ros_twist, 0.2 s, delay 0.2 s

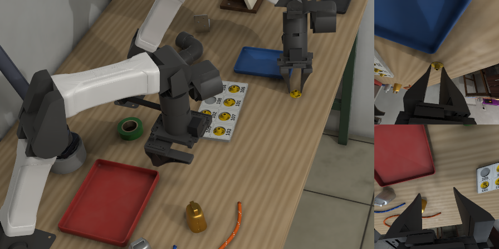R 269 9 107, -5 1 -100, 1 100 1, 75. L 463 359 17, 14 -48 -86, 96 29 0, 25. Camera 763 -757 1083, -34 62 -71, 92 37 -12

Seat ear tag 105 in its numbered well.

right_twist: {linear: {x: 0.000, y: 0.000, z: 0.000}, angular: {x: 0.00, y: 0.00, z: 0.00}}
right_gripper: {position: 0.075}
left_twist: {linear: {x: 0.000, y: 0.000, z: 0.000}, angular: {x: 0.00, y: 0.00, z: 0.00}}
left_gripper: {position: 0.000}
